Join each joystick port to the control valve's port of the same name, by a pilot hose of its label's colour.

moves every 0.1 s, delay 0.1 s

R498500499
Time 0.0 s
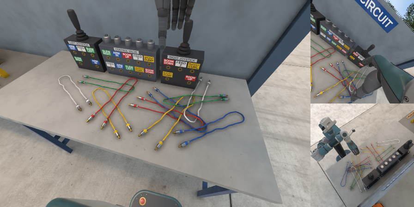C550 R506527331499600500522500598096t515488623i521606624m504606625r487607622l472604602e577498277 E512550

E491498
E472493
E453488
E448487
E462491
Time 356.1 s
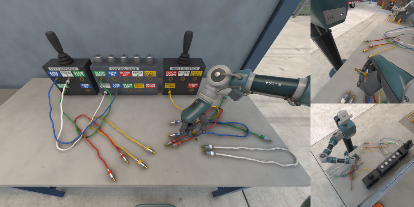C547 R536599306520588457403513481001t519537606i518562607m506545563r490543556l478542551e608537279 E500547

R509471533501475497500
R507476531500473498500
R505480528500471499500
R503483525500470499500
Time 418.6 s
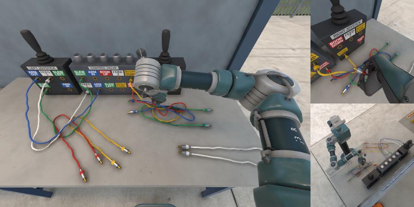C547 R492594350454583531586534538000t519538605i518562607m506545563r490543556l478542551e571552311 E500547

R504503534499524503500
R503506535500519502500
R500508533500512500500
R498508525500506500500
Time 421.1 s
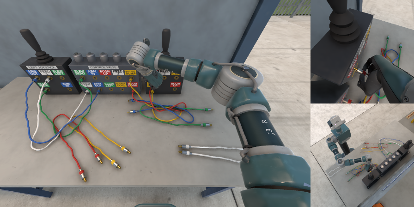C547 R492599380465584541593538501000t519538605i518562607m506545563r490543556l478542551e554551316 E500547

R500495501
R501495501
R500495504500500500500
R499496507
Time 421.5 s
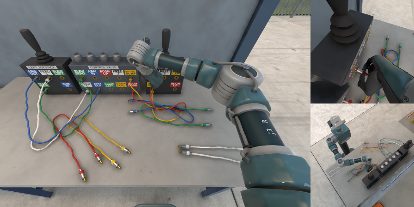C547 R493598380465585541593538500000t518538605i518562607m506545563r490543556l478542551e554551316 E500547

R497497510
R496497512
R496497513
R496497514
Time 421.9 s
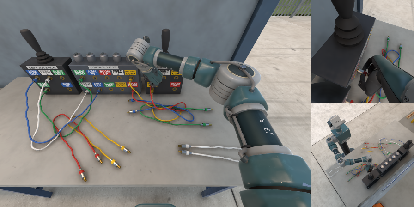C547 R492597383466585540593538500000t516539604i518563607m506545563r490543556l478542551e551551317 E500547

R496498515
R496498512
R497498511
R498498509
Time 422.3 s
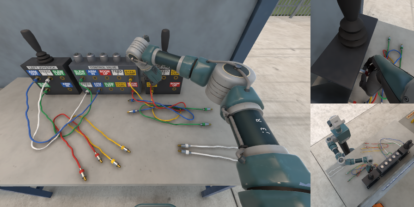C547 R492597386466585540593538499000t514541603i518564607m506545563r490543556l478542551e548551318 E500547

R498498505
R498499501
R498499501
hold
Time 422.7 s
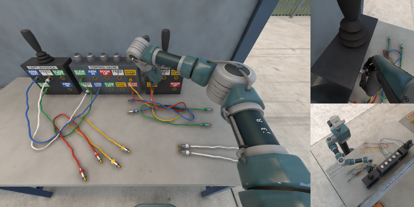C547 R492597386466585541593538500000t514540603i518564607m506545563r490543556l478542551e549550317 E500547

hold
R498498499t504512493i503484493
R499498497t499500500i500499500
R498498496t500499500i500501500
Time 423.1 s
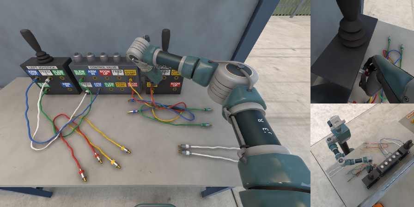C547 R492597385466585541593538500000t515540603i518564607m506545563r490543556l478542551e550550316 E500547

R498498496t500499500i500501500
R498494495t500498499i500501499
R499488494t500497500i500501499
R501478490i500501499
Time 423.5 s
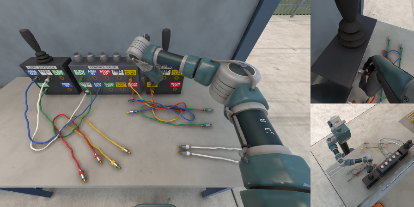C547 R492595383465585541593538500003t514538603i517568608m506545563r490543556l478542551e551550315 E500547

R504471485
R513467476500498498500t500496502i500499500m500499502r500499502l500499501
R522468469500494497500t501494502i500498501m500499506r500498504l500498504e531474490
R533478463500489494500t502494502m500498507r500497505l501497504e545467482
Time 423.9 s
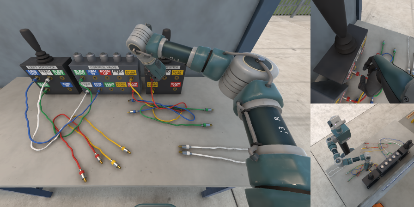C547 R496584376465585540593537503007t514534604i517568607m506544564r490543557l478541551e557544314 E500547

R540490459500484491500m500499507r500498506l501499505e551473477
R544504458501480489500t502498501m500500506r500500504e554490475
R545514461502478489500t501498501m500501504r500500504l500500502e555502472
R544521464503478489500l500500502e553507469
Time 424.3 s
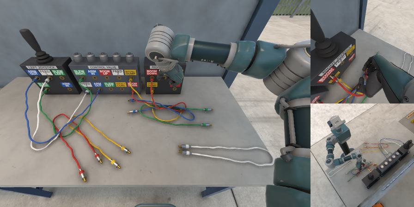C547 R513581359467588534593524526010t517529606i517566608m506543573r490541563l479540557e577534306 E500547

R543525466504479489500
R541529467505480490500r500500502l500500502
R540533469504481491500
R536534473504485493500e540526458
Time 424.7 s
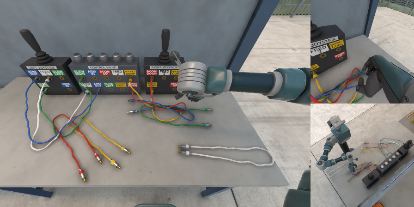C547 R531593346471591531584508554012t517528607i517566608m506543574r490540566l478539559e598539292 E500547

R529532478503490496500
R519525485
R510517492500499499500
R503509497
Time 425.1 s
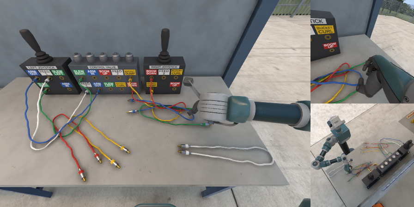C547 R542604338472591530576502564012t517528607i517566608m506543574r490540566l478539559e611548277 E500547

hold
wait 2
R499499499
Re500496500
R499502502499501499500
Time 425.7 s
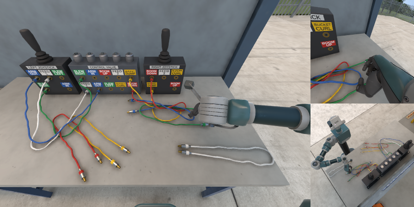C547 R543606338473591530576502564012t517528607i517566608m506543574r490540566l478539559e612549276 E500547

R500505506498502498500
R502511512497504497500
R504514517496506497500
R504519519495506497500
